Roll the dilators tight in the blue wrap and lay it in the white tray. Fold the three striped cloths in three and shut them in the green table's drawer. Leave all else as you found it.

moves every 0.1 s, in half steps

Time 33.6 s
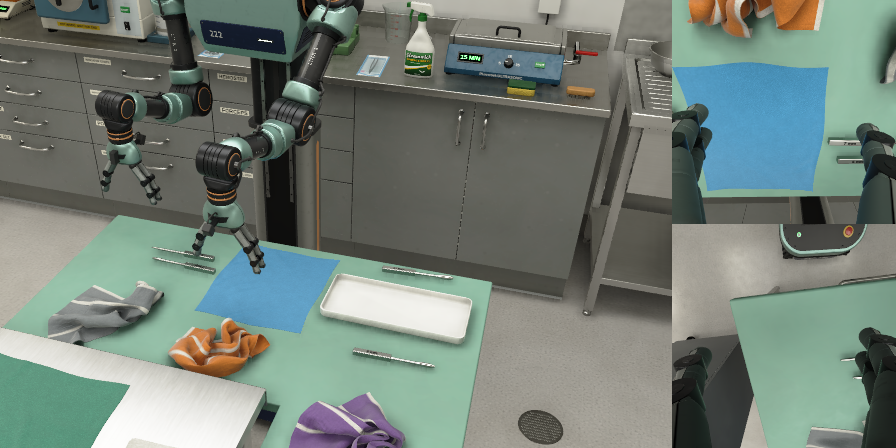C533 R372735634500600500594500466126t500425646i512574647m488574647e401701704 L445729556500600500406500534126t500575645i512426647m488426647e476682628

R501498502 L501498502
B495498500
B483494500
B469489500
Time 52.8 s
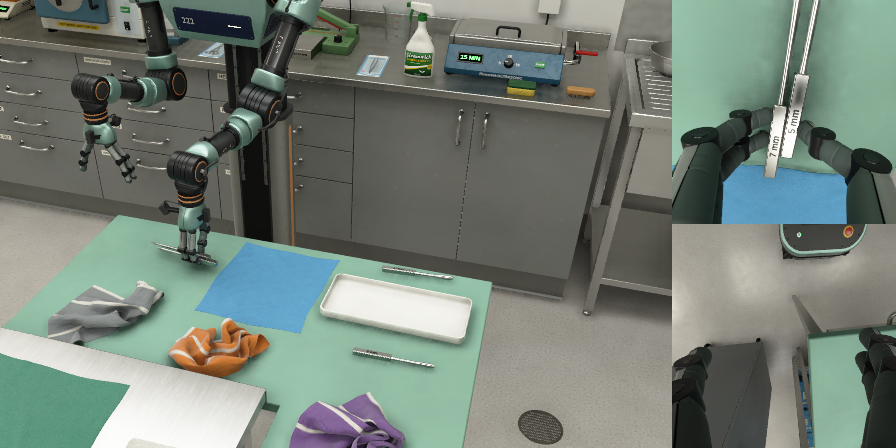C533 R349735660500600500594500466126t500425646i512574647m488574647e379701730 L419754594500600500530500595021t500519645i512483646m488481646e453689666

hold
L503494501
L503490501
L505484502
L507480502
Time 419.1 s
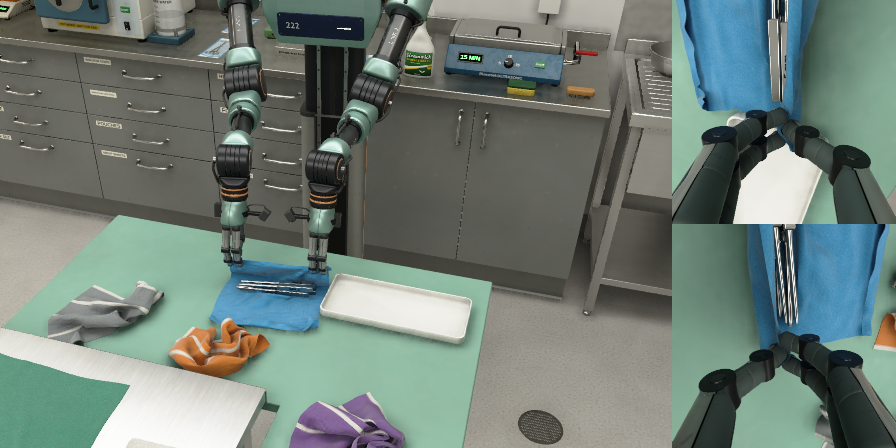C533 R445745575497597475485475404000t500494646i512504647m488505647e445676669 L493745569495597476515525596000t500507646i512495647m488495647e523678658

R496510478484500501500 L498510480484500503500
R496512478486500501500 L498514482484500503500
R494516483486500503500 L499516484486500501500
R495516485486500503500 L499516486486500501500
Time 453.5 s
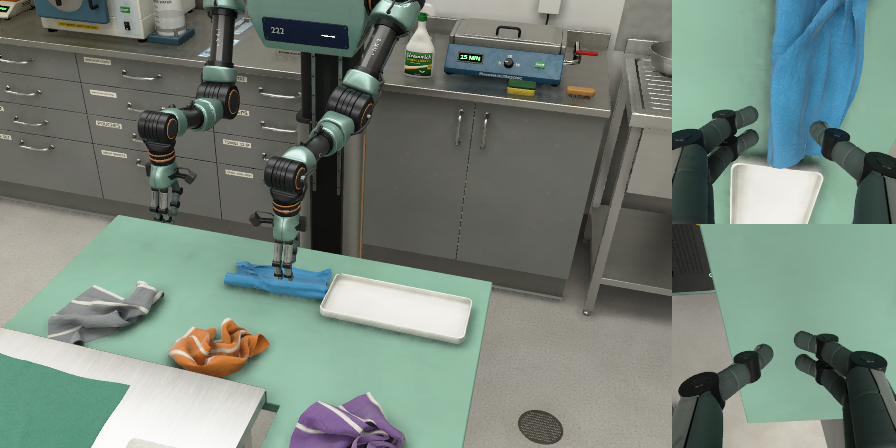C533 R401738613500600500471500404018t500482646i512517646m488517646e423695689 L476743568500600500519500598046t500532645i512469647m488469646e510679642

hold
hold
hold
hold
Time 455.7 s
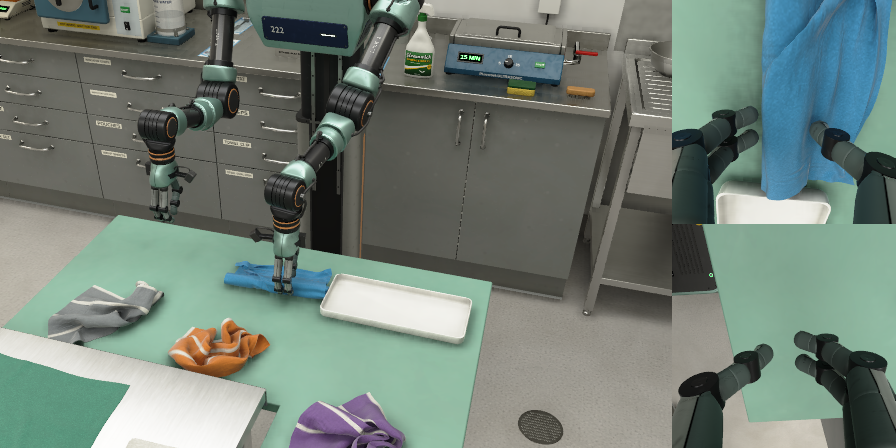C533 R401738613500600499471500404018t500482646i512517646m488517646e423695689 L476754569500600500520500598046t500532645i512469647m488469646e510677639

L501508502
L501506502
L501506504501502502500
L503506503
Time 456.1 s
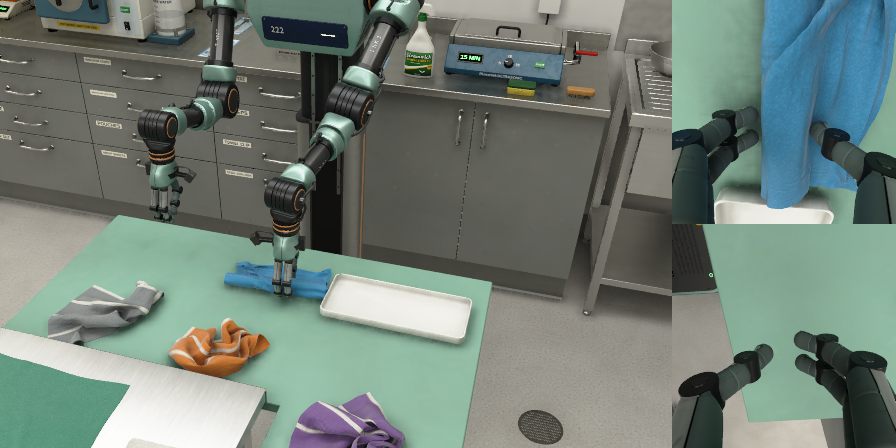C533 R401738613500600499471500404018t500482646i512517646m488517646e423695689 L476757569500600500520500598046t500532645i512469647m488469646e510676638

L503508503
hold
hold
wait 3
L502500506i500499500
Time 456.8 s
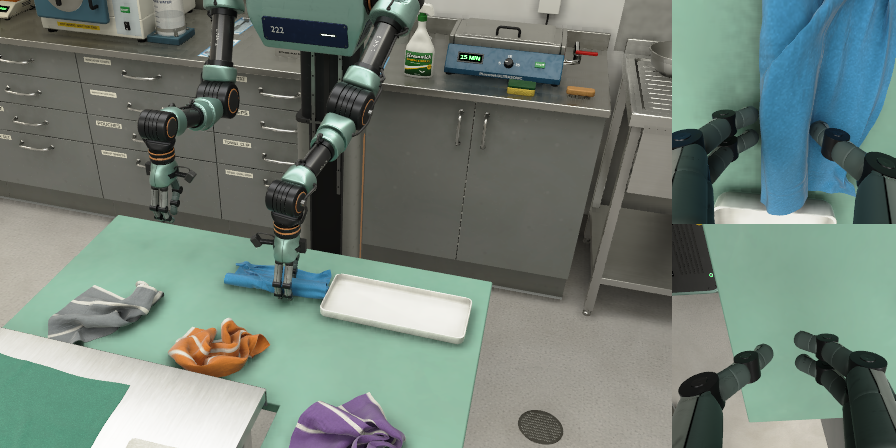C533 R401738613500600499471500404018t500482646i512517646m488517646e423695689 L476758569499600500520500598046t500532645i512469647m488469646e511675637

hold
hold
Lt500495500i500505500m500505500
hold
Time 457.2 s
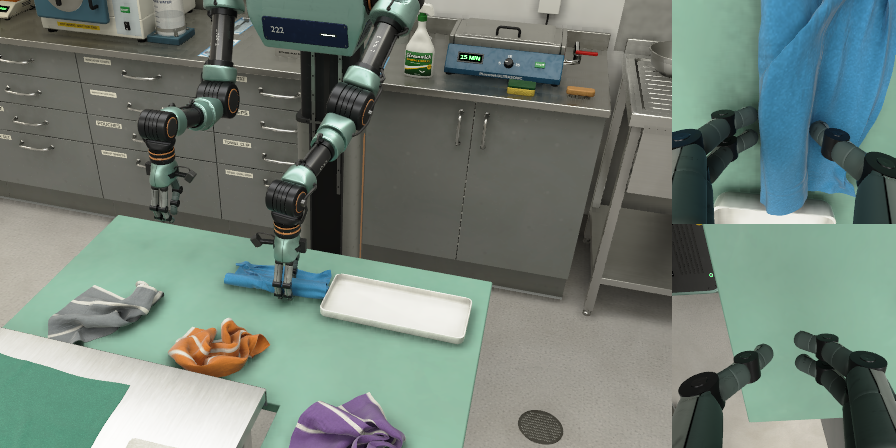C533 R401738613500600499471500404018t500482646i512517646m488517646e423695689 L476758569499600500520500598046t500532645i512469647m488469646e511676638

Lt500495500
L501500504t500495500i500505500m500505500
Lt500495500i500505500m500505500
Lt500495500i500505500
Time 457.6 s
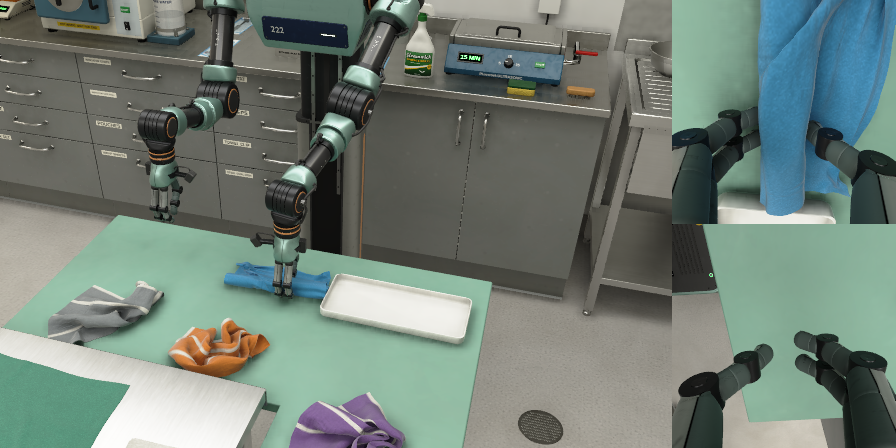C533 R401738613500600499471500404018t500482646i512517646m488517646e423695689 L476758569500600500520500598033t500525645i512475647m488475646e511676637

Lt500495500i500505500m500505500
Lt500496500i500505500m500504500
Lt500495500i500505500m500505500
Lt500495500i500505500m500505500
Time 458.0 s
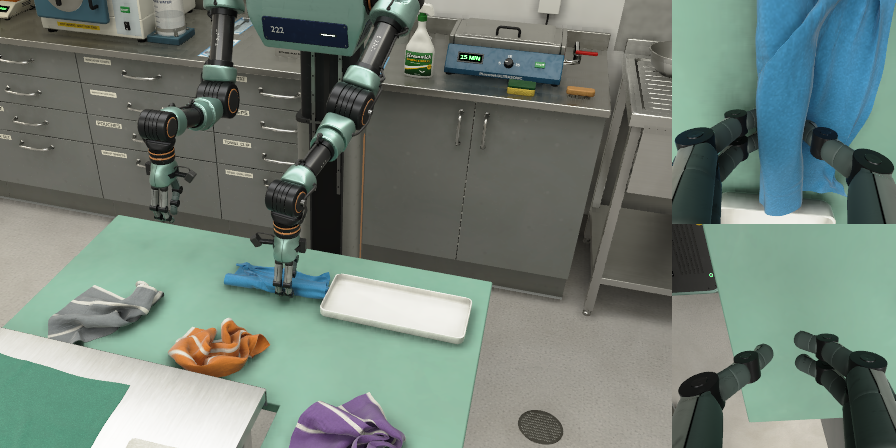C533 R401738613500600499471500404018t500482646i512517646m488517646e423695689 L476758569500600500520500598025t500521646i512479647m488479647e510675637

Lt500495500i500506500m500505500
Lt500499500m500506500
Li500507499m500507499
Lt500499499i500508499m500507499
Li500508499m500508499
Li500508499
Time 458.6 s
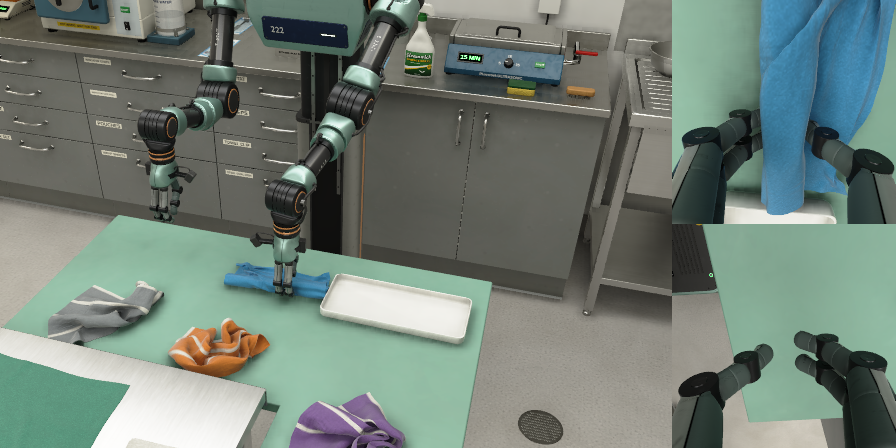C533 R401738613500600499471500404018t500482646i512517646m488517646e423695689 L476758569499600500520500598025t500524646i512482648m488482648e510675637

Lt500497499i500508499m500508499
Lt500497499i500506499m500508499
Lt500492498i500507498m500506498
Lt500481493i500514494m500514494
Lt500472488i500521490m500521490
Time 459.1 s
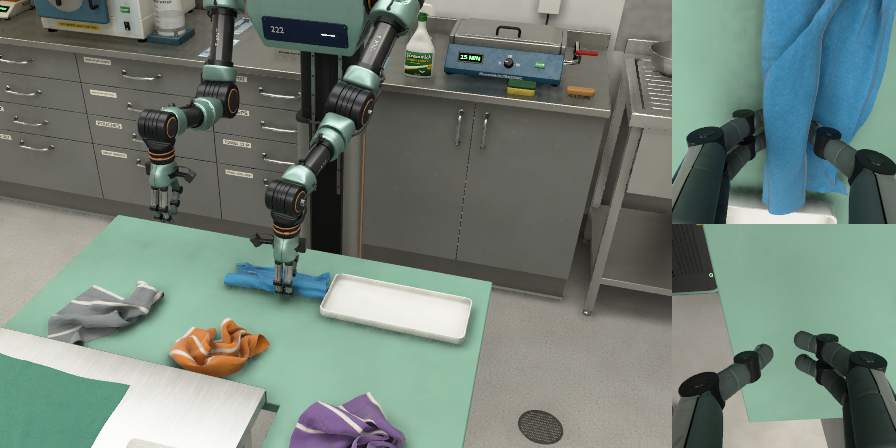C533 R401738613500600499471500404018t500482646i512517646m488517646e423695689 L476758569499600500520500598024t500525646i512484648m488485648e510676637

Lt500469486i500524489m500523489
hold
hold
hold
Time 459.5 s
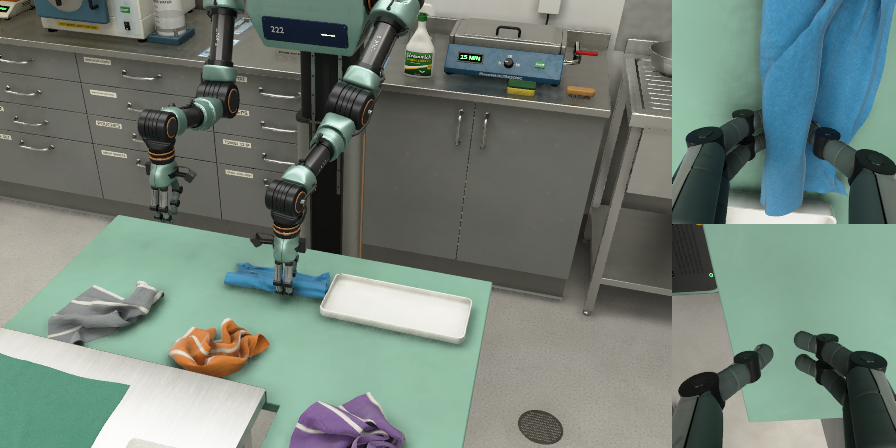C533 R401738613500600499471500404018t500482646i512517646m488517646e423695689 L476758569499600500520500598023t500524646i512484648m488485647e510675637

hold
hold
hold
hold
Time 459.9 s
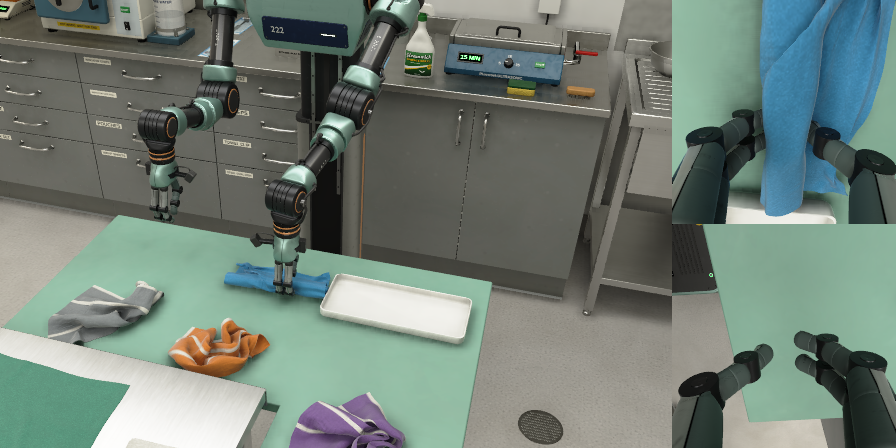C533 R401738613500600499471500404018t500482646i512517646m488517646e423695689 L476758569499600500520500598023t500524646i512484647m488485647e511675637

hold
hold
hold
hold
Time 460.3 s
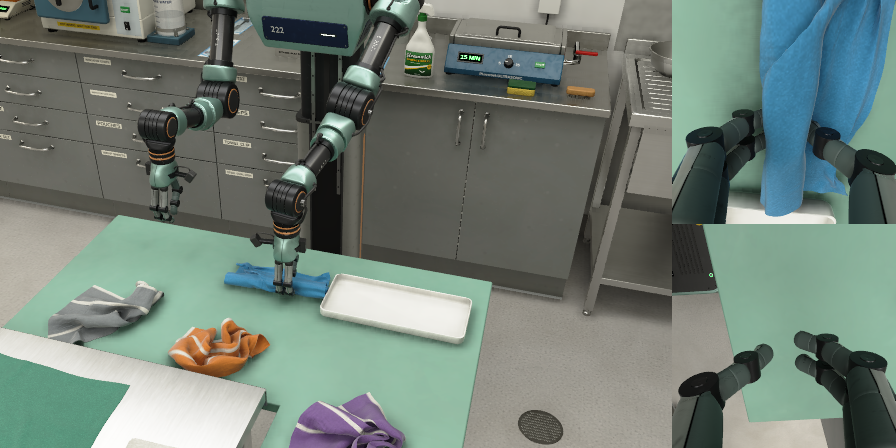C533 R401738613500600499471500404018t500482646i512517646m488517646e423695689 L476758569499600500520500598023t500524646i512484647m488485647e510676637

hold
hold
L502498506
L502494506
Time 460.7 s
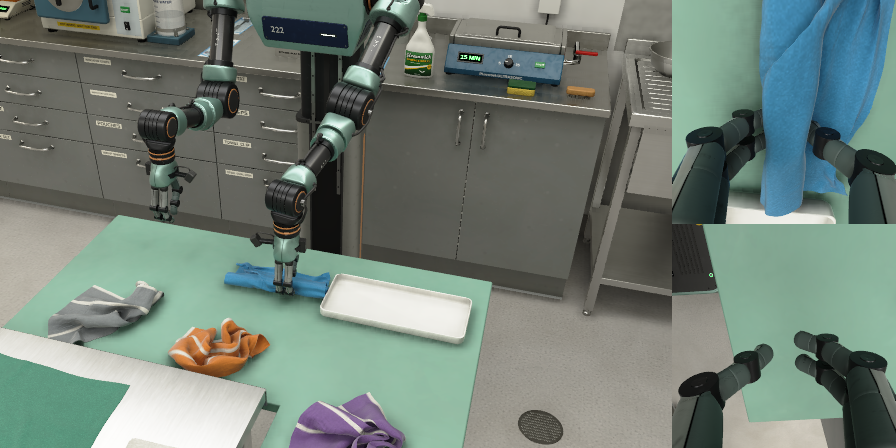C533 R401738613500600499471500404018t500482646i512517646m488517646e423695689 L476758569499600500520500598023t500524646i512484648m488485647e511676638

L501492504
L503490501
L501486502
L501486502
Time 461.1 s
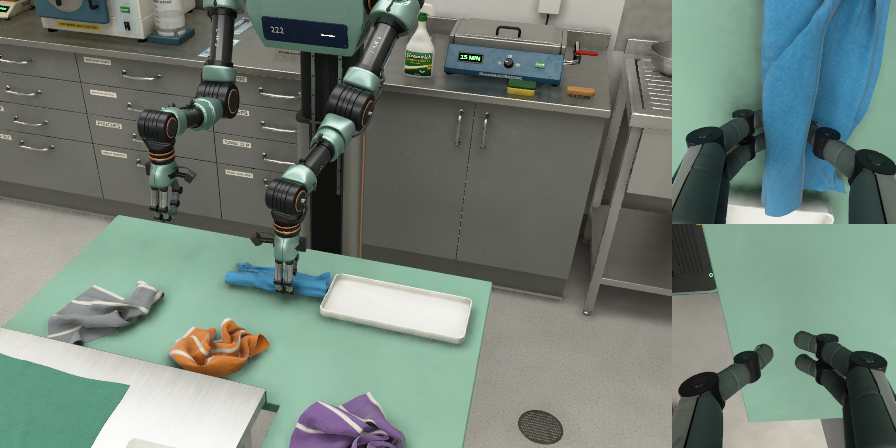C533 R401738613500600500471500404018t500482646i512517646m488517646e423695689 L476757570500600501520499598023t500524646i512485648m488485647e511677639

L501486502
L503486501
L501486504
L501486504
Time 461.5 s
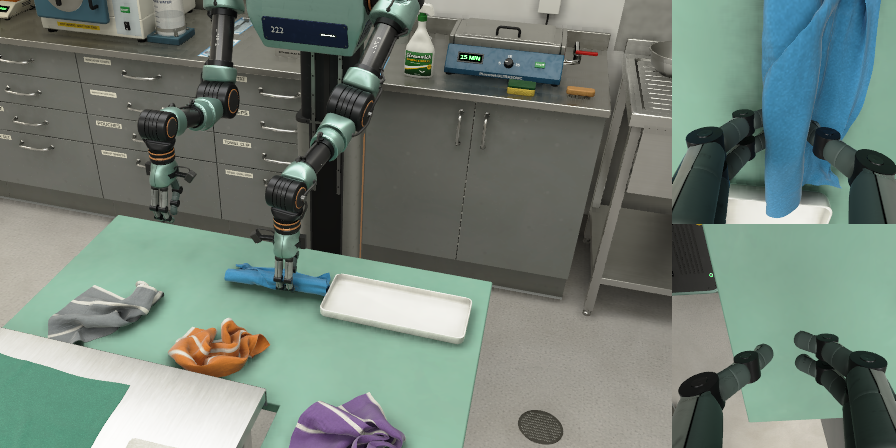C533 R401738613500600500471500404018t500482646i512517646m488517646e423695689 L476755570500600500520500598023t500524646i512485648m488485647e511677639

hold
hold
hold
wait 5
L501490502
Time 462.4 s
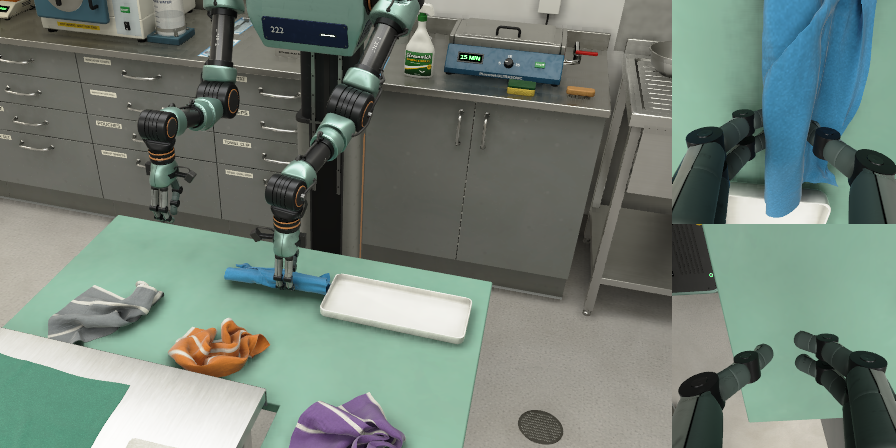C533 R401738613500600500471500404018t500482646i512517646m488517646e423695689 L476754570500600500520500598023t500524646i512485648m488485647e511678640

L501484502
L501474502
L501466504499500498500
L503454501
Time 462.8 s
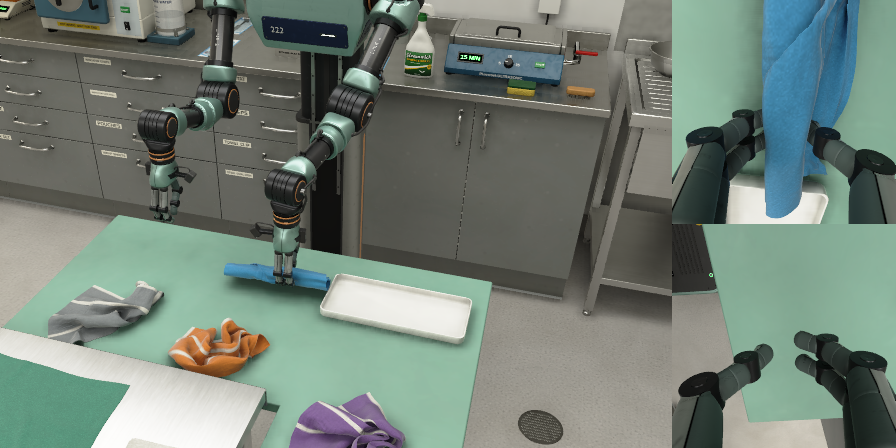C533 R401738613500600500471500404018t500482646i512517646m488517646e423695689 L476751570500600500520500598023t500524646i512485648m488485647e510678641

L504448501
L517442494
L532444489
L544456481
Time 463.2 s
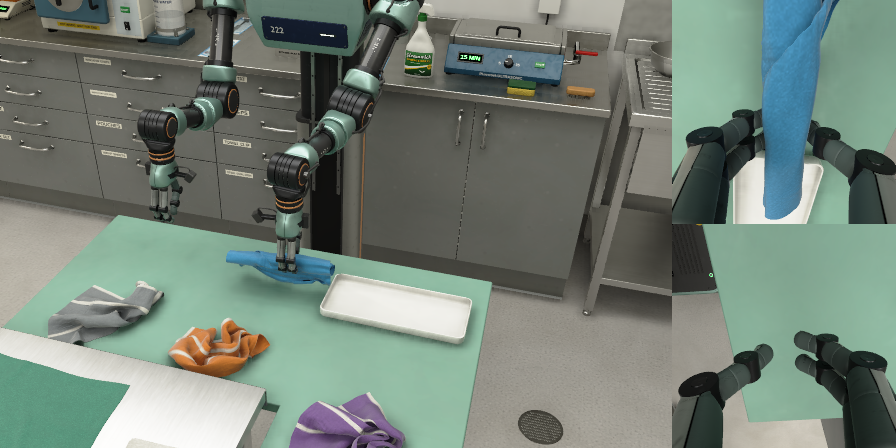C533 R401738613500600500471500404018t500482646i512517646m488517646e423695689 L479740568500600500520500598023t500524646i512485648m488485647e511679641

L552472478
L553486476498502501500
L554492473498504501500
L556496473
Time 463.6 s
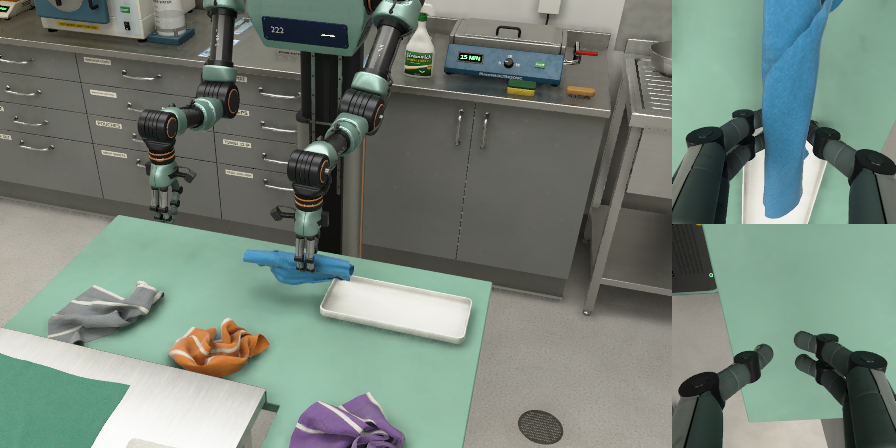C533 R401738613500600500471500404018t500482646i512517646m488517646e423695689 L490737562500600499522501598023t500524646i512485648m488485647e518680638

L558494472500504500500
L559494469498504501500
L559494469498504501500
L560496471
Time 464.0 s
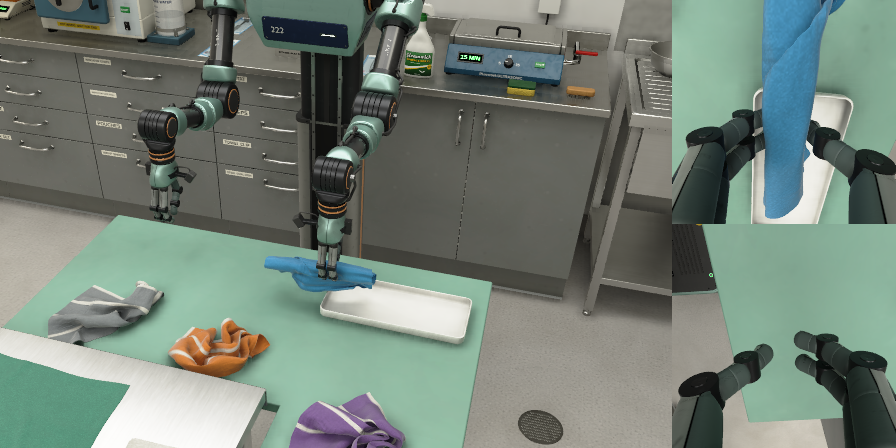C533 R401738613500600500471500404018t500482646i512517646m488517646e423695689 L502736555500600499524501597023t500524646i512485648m488485647e525678633

L561494473497504499500
L559496474
L557498476496502501500
L557498476496502501500
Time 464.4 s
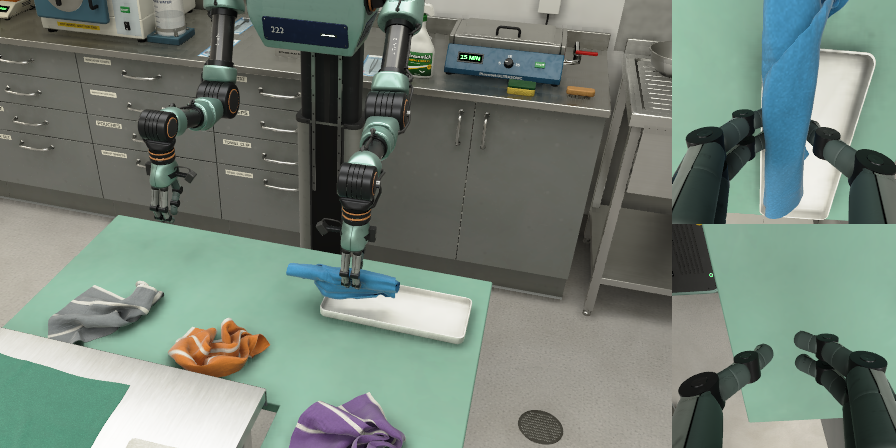C533 R401738613500600500471500404018t500482646i512517646m488517646e423695689 L515737549500600497526503596023t500524646i512485648m488485647e532675629

L560500478496502501500
L560504478496502501500
L558506478496502501500
L552506480496502501500
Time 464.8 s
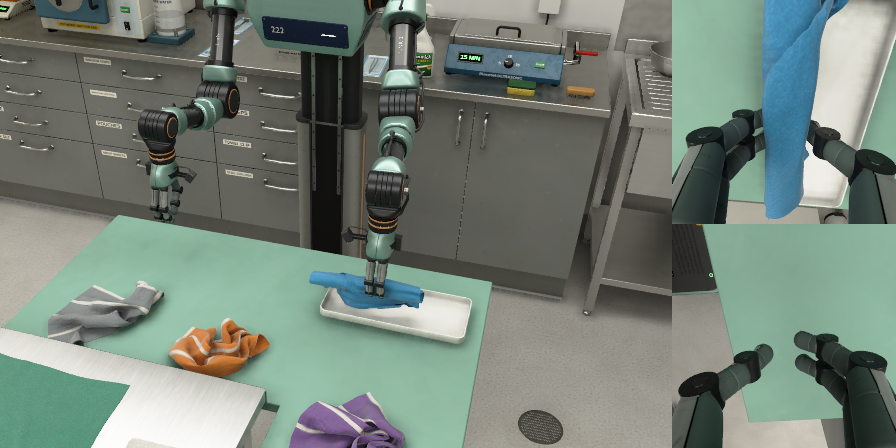C533 R401738613500600500471500404018t500482646i512517646m488517646e423695689 L527739544498600495528505596023t500524646i512485648m488485647e539672626

L549504483496502499500
L540504488496502499500
L529502492
L521500495
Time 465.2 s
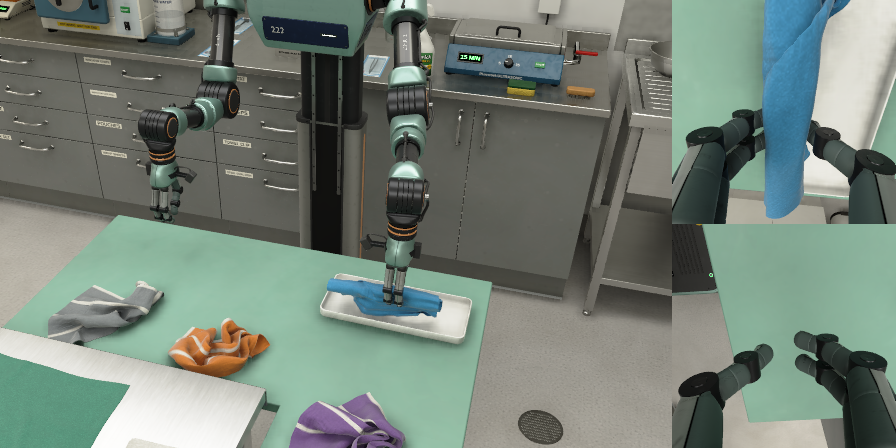C533 R401738613500600500471500404018t500482646i512517646m488517646e423695689 L536741540498600493529508595023t500524646i512485648m488485647e543669623

L513498500
L505494503
hold
L499494504
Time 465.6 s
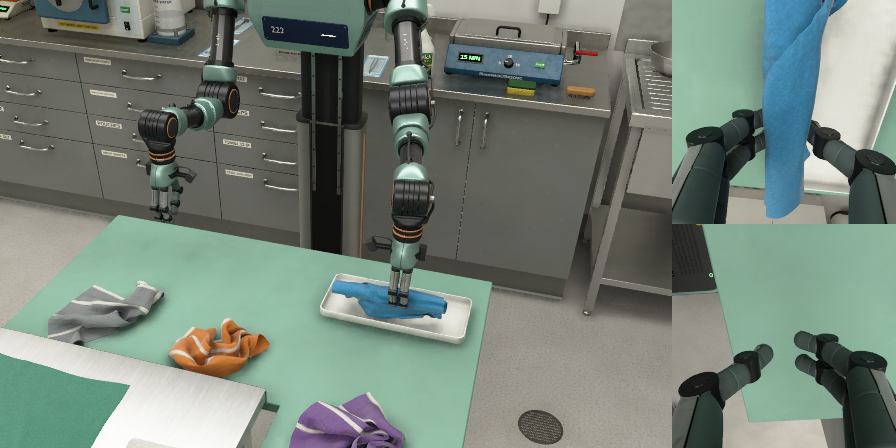C533 R401738613500600500471500404018t500482646i512517646m488517646e423695689 L538741539498600493529508595023t500524646i512485648m488485647e544668623

hold
hold
hold
hold
L497492505
